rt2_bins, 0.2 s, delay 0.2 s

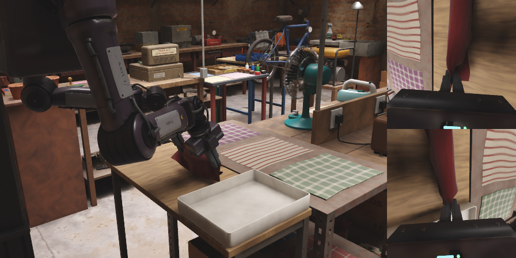R 492 -91 79, 43 -1 -90, 90 0 43, 3. L 492 95 78, 44 -1 -90, -90 0 -44, 4. Base. Camera -176 -902 526, 56 77 -30, 80 -59 -3

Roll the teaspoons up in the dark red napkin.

0 129 128 127 126 113 128 254 130 128 127 129 113 128 240 128 128 128
